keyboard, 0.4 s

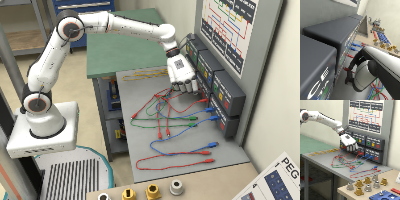R 184 722 967, 32 94 6, 18 0 -98, 0, tips 25 53 154, 27 78 156, 9 64 88, -14 61 79, -32 59 72. Base. Camera 775, -2 62 78, 100 3 0

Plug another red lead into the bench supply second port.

> d5 w1 thumb 0 -3 2 index -1 3 2 middle 0 1 -1
